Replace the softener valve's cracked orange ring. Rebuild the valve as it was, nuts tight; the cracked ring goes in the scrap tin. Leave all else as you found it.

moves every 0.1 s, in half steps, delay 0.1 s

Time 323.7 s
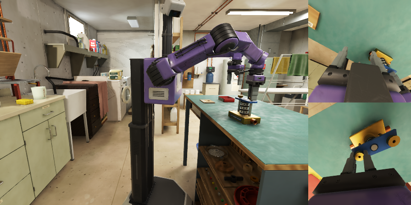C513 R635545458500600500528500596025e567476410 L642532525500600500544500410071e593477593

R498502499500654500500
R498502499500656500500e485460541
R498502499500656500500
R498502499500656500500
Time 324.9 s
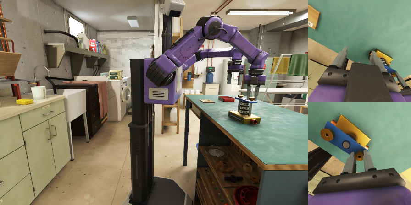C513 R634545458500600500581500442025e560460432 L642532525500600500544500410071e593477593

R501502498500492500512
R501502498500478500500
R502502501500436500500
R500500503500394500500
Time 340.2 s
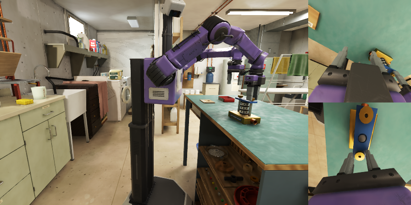C513 R635546458500600500586500552037e564466421 L642532525500600500544500410071e593477593

R500500500500344500500e514544453
R498500499500344500500
R498500499500344500500
R500500500500346500500e514550463
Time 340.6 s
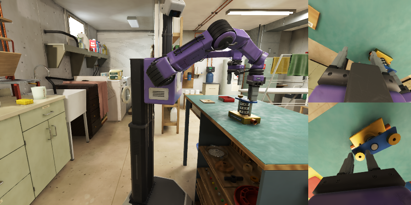C513 R635546458500600500513500599037e566473413 L642532525500600500544500410071e593477593

R500500500500346500500
R500500500500346500500
R501500498500344500500e512548477
R500500500500344500500e514556478
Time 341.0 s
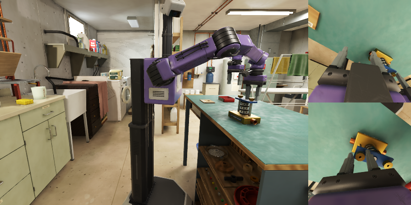C513 R635546458500600500431500572037e568480407 L642532525500600500544500410071e593477593

R500500500500344500500
R500500500500344500500
R500502500500344500500e509552487
R500500500500344500500
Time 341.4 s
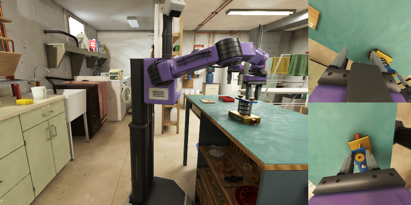C513 R635546458500600500400500491037e570489404 L642532525500600500544500410071e593477593

R500500500498346499500e509554491
R500500500498346499500
R500502500500344500500e508554499
R500500500500344500500
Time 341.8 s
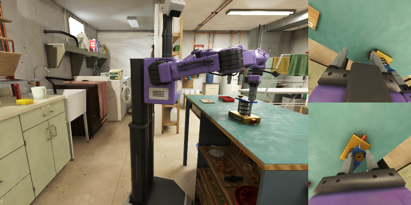C513 R635546458500600500436500423037e572497403 L642532525500600500544500410071e593477593

R500500500500344500500e506554502
R500500500500344500500
R498500499500344500500e507554507
R500500500500344500500 Le500494497
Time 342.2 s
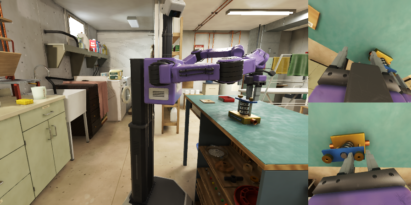C513 R635546458500600500531500405037e573506403 L642532525500600500544500410071e593477593

R500500500500346500500
R499500502500356500500e504548515
R500502500500398500500
R500500500500446500463
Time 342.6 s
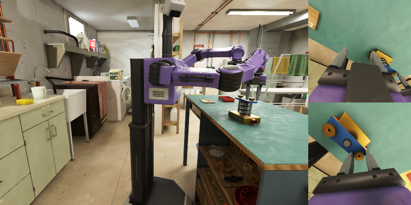C513 R635546458500600500593500463037e574514405 L642532525500600500544500410071e593477593

R500500500500488500500
R498500499500516500500
R498500499500560500500
R500500500500602500500e495468486
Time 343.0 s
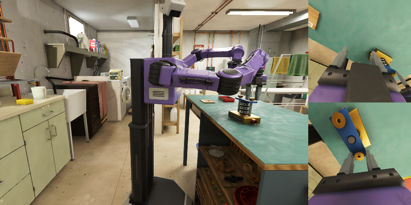C513 R635546458500600500599500483037e574516405 L642532525500600500544500410071e593477593

R500500500500634500500
R500500500500648500500e495454486
R503500500500650500500
R503500500500650500500e496452495
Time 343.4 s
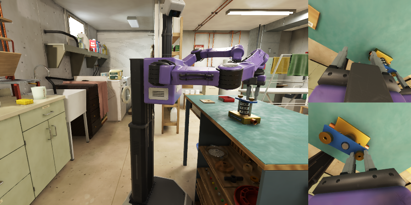C513 R634546458500600500568500427027e573510403 L642532525500600500544500410071e593476593

R504500498500652500500
R504500498500652500500e492452497
R502500497500652500500
R504500495500652500500e493450503
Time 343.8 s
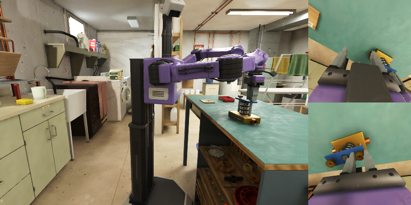C513 R634546458500600500488500401027e572502402 L642532525500600500544500410071e593477593

R504500495500652500500e492452504
R504500495500652500500
R502500494500650500500e491452509
R502500494500650500500
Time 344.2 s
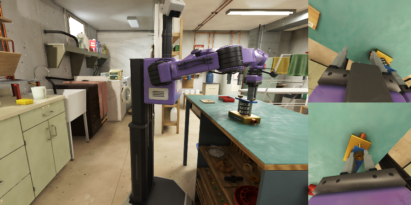C513 R634546459500600501417500445027e571494403 L642532525500600500544500410071e593477593

R502500494499650502500e491454513
R500500493499652502500
R500500493499652502500e490454520
R499500492499652502500
